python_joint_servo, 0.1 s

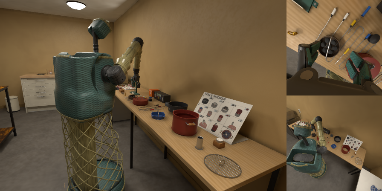R joints 128 -12 30 83 -22 -49 53, 773 157 170, -1 0 -100, -17 -99 0, 88. Torso joints 719. Base. Camera -742 -1105 545, 78 58 -24, 61 -80 3
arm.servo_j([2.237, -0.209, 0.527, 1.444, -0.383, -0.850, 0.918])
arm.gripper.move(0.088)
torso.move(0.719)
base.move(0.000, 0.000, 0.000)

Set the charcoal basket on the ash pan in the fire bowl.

arm.servo_j([2.244, -0.214, 0.532, 1.448, -0.378, -0.852, 0.922])
arm.gripper.move(0.048)
